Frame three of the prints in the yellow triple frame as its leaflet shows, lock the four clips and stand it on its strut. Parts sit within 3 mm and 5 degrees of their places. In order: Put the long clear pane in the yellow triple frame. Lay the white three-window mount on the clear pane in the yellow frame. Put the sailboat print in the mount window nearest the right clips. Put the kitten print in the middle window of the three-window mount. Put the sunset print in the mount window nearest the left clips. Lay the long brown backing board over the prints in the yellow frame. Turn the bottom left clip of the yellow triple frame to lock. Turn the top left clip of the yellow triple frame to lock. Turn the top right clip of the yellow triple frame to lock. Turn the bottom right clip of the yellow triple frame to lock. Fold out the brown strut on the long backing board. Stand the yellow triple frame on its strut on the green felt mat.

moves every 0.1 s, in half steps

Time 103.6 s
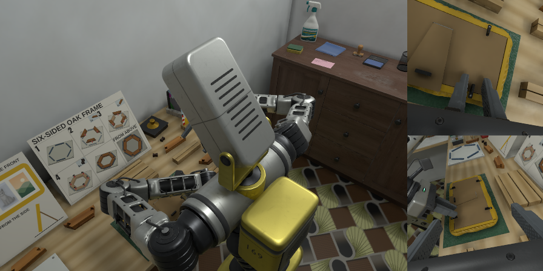C542 R484707467438547437429500571110e586674477 L476739430461584537553488584022e433677384

L477500469498428469500
L477500469498430469500
L479500468498430469500
L480500470498430469500
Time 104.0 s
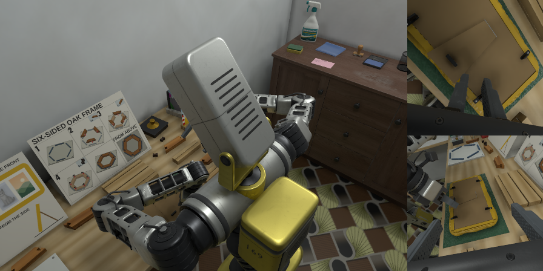C542 R484707467438547437429500571110e586674477 L472739424467593518506483598022e429685376

L483498471499430468500
L481498472499430470500
L481498472498430469500
L485498474498432469500
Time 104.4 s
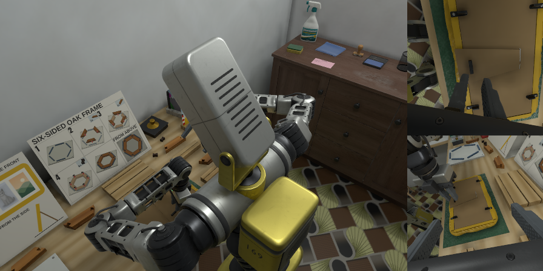C542 R484707467438547437429500571110e586674477 L467738417488599502445492583022e425691365

L487498478498442473500
L490498483499454479500
L495500491500474488500
hold
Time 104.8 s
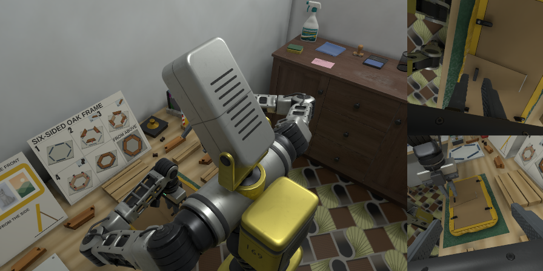C542 R484707467438547437429500571110e586674477 L466738414501600500424501565022e424695356

hold
hold
L498502501
L500508500
L499516498
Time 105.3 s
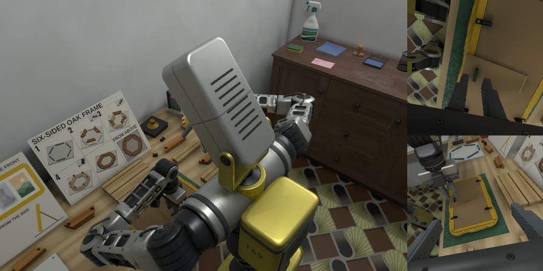C542 R484707467438547437429500571110e586674477 L466739414500600500424500565022e424695356

L499522498
L500524500
L500522500
L498518501
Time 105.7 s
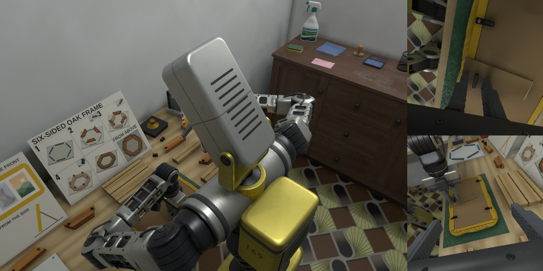C542 R484707467438547437429500571110e586674477 L465744414500600500424500565022e424697355

L498512501
hold
hold
L500500500500500500478
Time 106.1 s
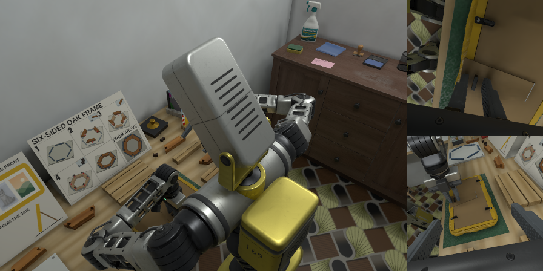C542 R484707467438547437429500571110e586674477 L465745414500600500424500565019e425697355

hold
hold
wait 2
Re502486503
Re500476507
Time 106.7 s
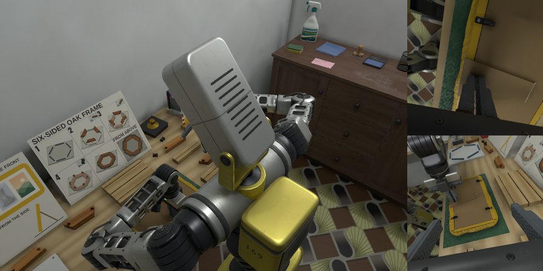C542 R484707467438547437429500571110e586672478 L465745414500600500424500565005e425697355

Re498472508
Re498470508
Re497474507
R500500500e499476505
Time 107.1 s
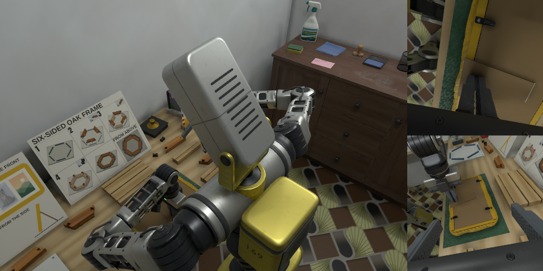C542 R484707467438547437429500571110e585667479 L465745414500600500424500565005e425697355

Re499474505
Re494478506
Re494474506
Re496474505
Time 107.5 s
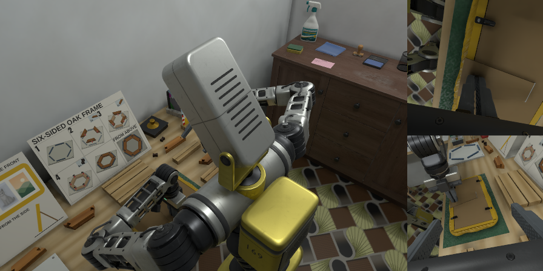C542 R484707467438547437429500571110e584661481 L465745414500600500424500565005e425697355

Re491478505
Re491478505
Re491478505
R501502497500502500460e498478504
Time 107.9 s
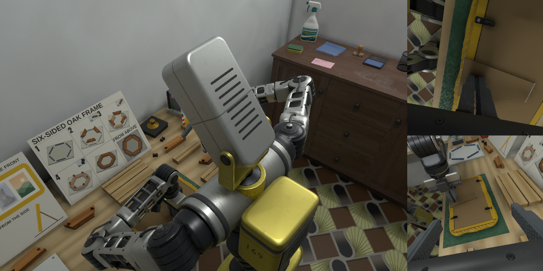C542 R484707467438547437429500571110e583656482 L465745414500600500424500565005e425697355

R502506487500506500460e506492499 L500496500498500497500e495494503
R502514473500510500460e523506491 L500492500493500492500
R505526453502520499460e531514486 L498486501490500487500
R505536434501528497460 L498480501485500483500
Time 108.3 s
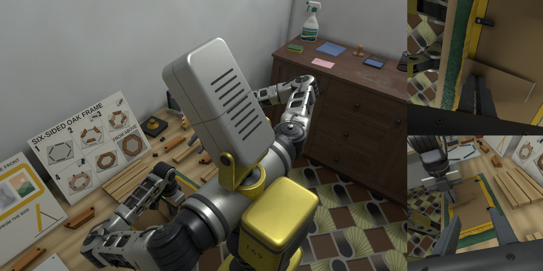C542 R484710461433548443436500576033e587656480 L465743414506600495424507565005e424696356

R506540424501532497467 L497478502483500480500
R507542421501532497500 L498478504482500478500
R508538428502530499500 L496478505483500480500e496482516
R505532434502528499500 L496480505485500483500e491476517
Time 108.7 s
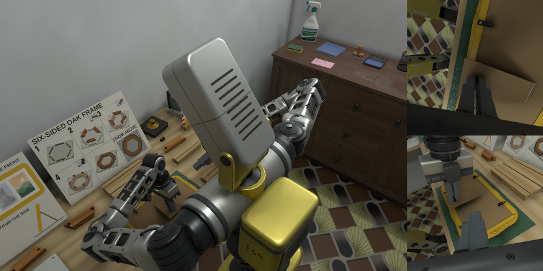C542 R486719444422549461455501589000e590658478 L465739415521596482427528563005e424694359

R505530434500528500500e443484525 L495482503485500483500e491474517
R507536430502532499500e433518524 L493482504485500483500e492472518
R512546426502534496500e429564517 L494484506486500485500e494474517
R509548425502532496500e418594507 L496488505491500489500
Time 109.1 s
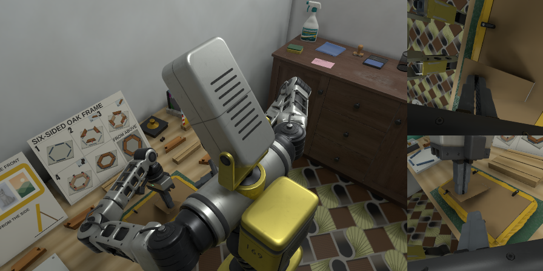C542 R487727428416550479477500597000e577662483 L463735416533590472432543559005e422688363

R501546432501528497500e420606494 L497492502494500494500
R491544445501520497500e438602479
R480544458502512499500e461590470
R470544469500506500500e466570471
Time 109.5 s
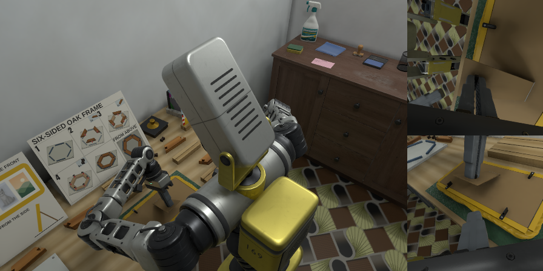C542 R485737416415552493492500600000e563683480 L463734416535588469433547558005e422687364

R466542474 L500500500500500500500
R466540478 L500500500
R469536483
R475526489
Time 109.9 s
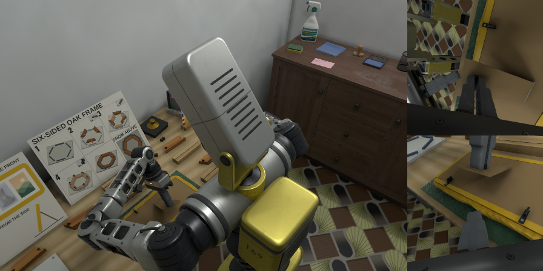C542 R478746411415552494493500600000e555693475 L463734416535588469433547558005e422687364

R481518495
R487510498
R493504500
hold
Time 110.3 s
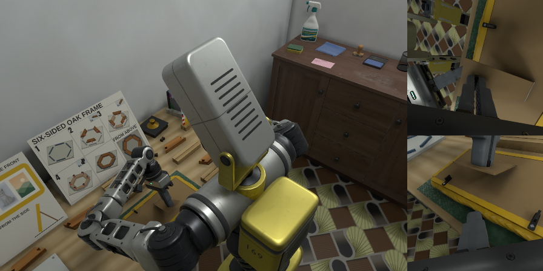C542 R475748410415552494493500600000e552694474 L463734416535588469433547558005e422688364

hold
R497500502 L500494500502500503500
R492500507 L502488499506500506500
R488500512 L500484500509500511500
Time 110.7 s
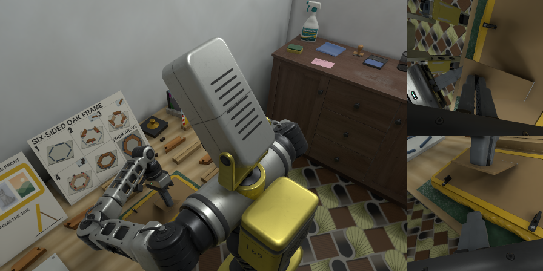C542 R474748410415552493492501600000e552694474 L463733416533590471432544559005e422687363

R483500515 L499484503513500513500
R477498521e487488505 L494484506513502513500
R470498525501502502500e484484507 L488486512511502514500
R463498531 L483486515511502514500
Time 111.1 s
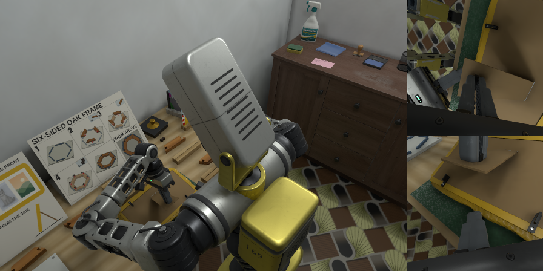C542 R470748414415552493493501600000e550692475 L461730418523595480428531562005e420684363

R460498535 L481488518513502513500
R455498541 L476490522513502513500
R451498543 L473492525514502515500
R449498547 L471496526516502519500
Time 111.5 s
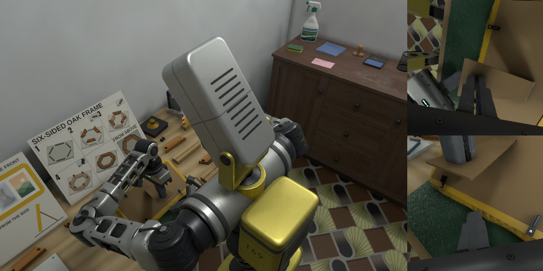C542 R461749422415552493493501600000e547688477 L456728422512599489426516565005e419681363

R447498548501504502500e475482505 L470500525519502521500
R448498545 L472504524521502523500
R451498543 L472508524522502524500
R455498541 L476508522522502524500
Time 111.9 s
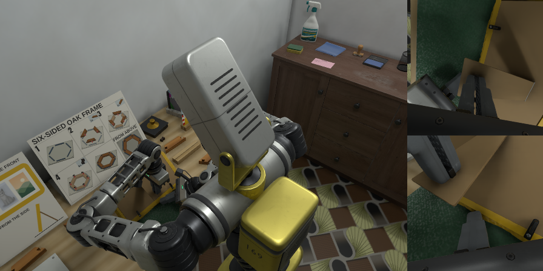C542 R450748431414552495494501600000e543685478 L450728428495600505426493567005e418680362

R460498535 L480508517521502523500
R466498529 L484510512519500524500
R474500523 L491512508519500524500
R482500517 L497512502517502520500
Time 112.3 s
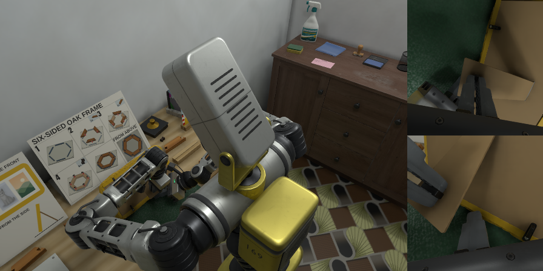C542 R443748438414552495494501600000e540683478 L446730431477595520429469564005e417680361

R490498511500502500500 L499510498514502515500
R509496507 L502506496508500509500
R528494504 L506506494506500506500
R552488509e542484517 L508506493508500509500
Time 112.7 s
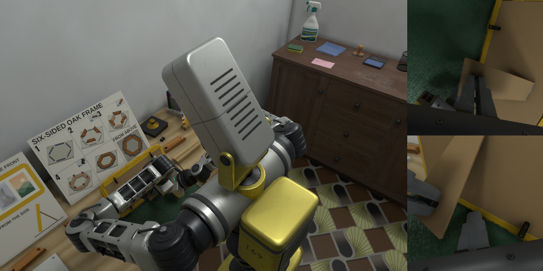C542 R445747439414552495495501600000e542682479 L446732431469591528433458561005e417682359

R569480517 L511510491511500514500
R579470527 L513516487516500519500e504510500
R582466535500500500540 L517520485519500524500
R582460540500498500540 L519524484523500526500
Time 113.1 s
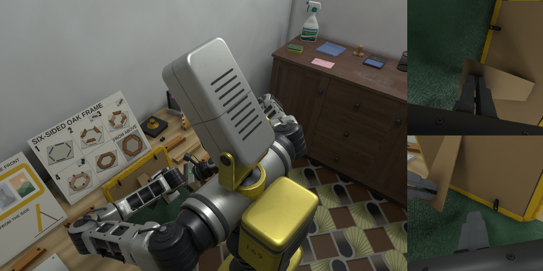C542 R461741445414552496495500600000e558676483 L449735428457581539440442554005e418685359

R580458541500496500540 L519526482524502528500
R576452538500490500529 L521528481525500530500
R573448536500486500500 L523528479525500530500
R568446536500484500500 L521526481521500527500
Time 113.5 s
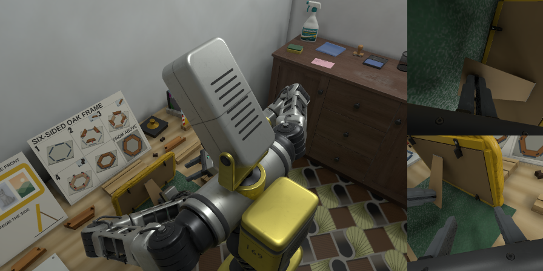C542 R478731453415552491489500599060e582664481 L454740424441560554455420540005e424693360

R565448536500482500500 L520522483518500522500
R552456529500486500500 L517518485516500519500
R538466521500490500500 L515516486515500517500
R522482510500494500500 L511512491510500513500e521526492
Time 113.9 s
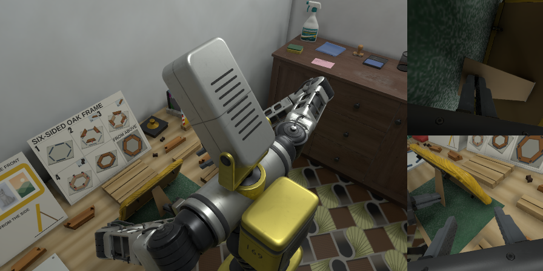C542 R489722459416552483480500598060e596654475 L457744421434545560467411530005e430700362

Re512500493 L508510493507500508514e515522486
L504506495503500505509e508514490
hold
hold
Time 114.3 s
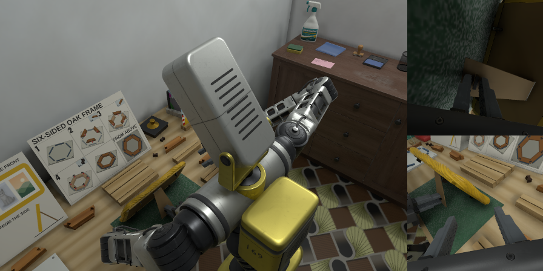C542 R491721460416552481478500598060e598654474 L458746420431538562472407526014e432703360

hold
L503498498
L508494493499502498540e500508488
L505486485499506498540e490506471
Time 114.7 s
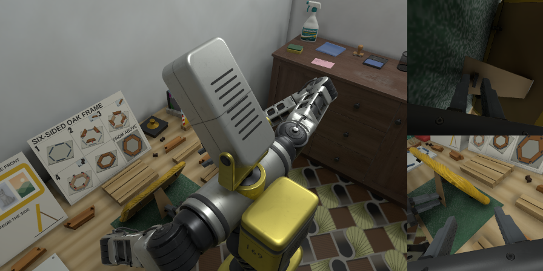C542 R491721460416552481478500598060e598654474 L459745419432539563472408527034e432704359

L496474477500512500540e477498458
L483470468498520501511e457482435
R500500500 L470458469500528500500e442466411
L460448472500530500500e436448401
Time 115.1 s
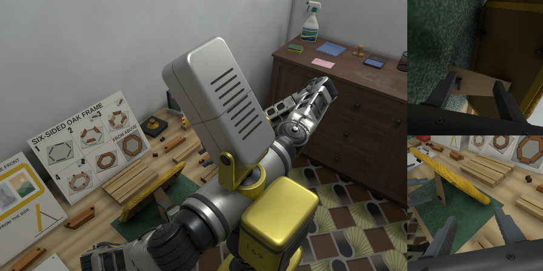C542 R491721460416552481478500598060e598654474 L455736413444539573476408531059e424700345

L461448474500530500500e439432409
L469458479500526500500
L479472484500518500500
L489484490502510499500
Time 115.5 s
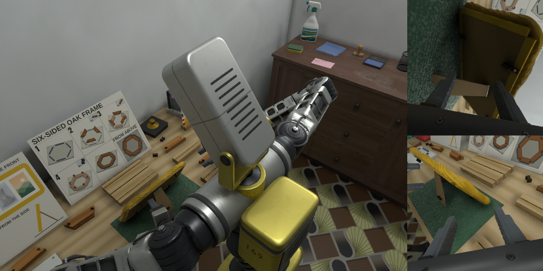C542 R491721460416552481478500598060e598654474 L449728409457539581482408534059e414687330

hold
hold
hold
hold
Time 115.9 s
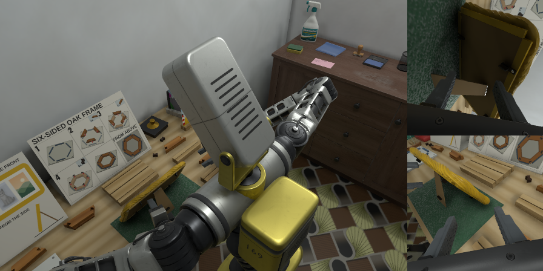C542 R491721460416552481478500598060e598654474 L449728409457538582482408534059e413685328

hold
hold
hold
hold
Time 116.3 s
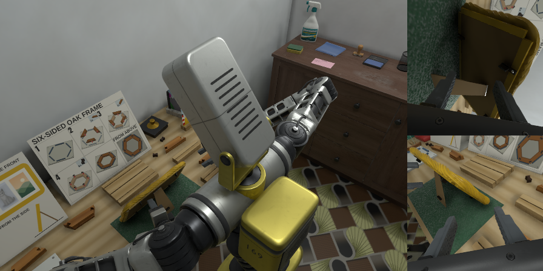C542 R491721460416552481478500598060e598654474 L449728409457538582482408534059e413685328

done
